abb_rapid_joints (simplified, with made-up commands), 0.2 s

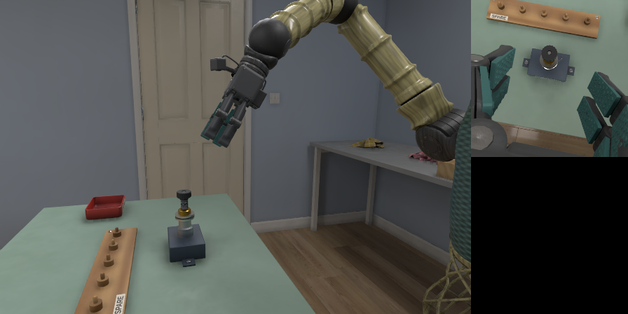R joints 151 26 33 108 112 41 66, 797 -142 236, 53 6 -85, -10 -99 -14, 80. Torso joints 508. Camera 931 462 313, -28 -94 -19, -96 28 0
MoveAbsJ [151.4,26.5,33.2,107.7,112.3,41.4,66.4], v10, fine, tool0;
g_MoveTo 79.9;
Set_torso [507.8];

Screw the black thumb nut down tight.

Stop;
